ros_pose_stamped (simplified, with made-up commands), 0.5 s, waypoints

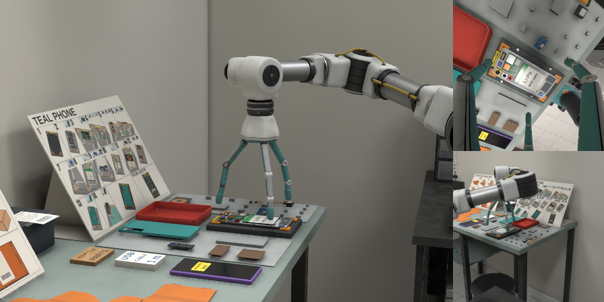R 549 -142 56, 0 0 -100, -100 1 0, 175, tips 0 -95 200, 82 47 200, -82 47 200. Base. Camera 153 1343 476, 30 -93 -19, -95 -30 0
pose: {position: {x: 0.5493, y: -0.1421, z: 0.0560}, orientation: {x: 0.705, y: -0.709, z: 0.002, w: 0.001}}
gripper: {position: 0.1749}
thumb: {thumb_x: 0.0000, thumb_y: -0.0949, thumb_z: 0.1996}
index: {index_x: 0.0822, index_y: 0.0475, index_z: 0.1996}
middle: {middle_x: -0.0822, middle_y: 0.0473, middle_z: 0.1997}
base: {forward: 0.0000, left: 0.0000, turn_left: 0.000}

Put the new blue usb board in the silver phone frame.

pose: {position: {x: 0.5498, y: -0.1472, z: 0.0545}, orientation: {x: 0.730, y: -0.684, z: 0.007, w: 0.010}}
gripper: {position: 0.1318}
thumb: {thumb_x: 0.0000, thumb_y: -0.0712, thumb_z: 0.1997}
index: {index_x: 0.0614, index_y: 0.0352, index_z: 0.1998}
middle: {middle_x: -0.0615, middle_y: 0.0361, middle_z: 0.1998}
base: {forward: -0.0002, left: -0.0005, turn_left: 0.000}
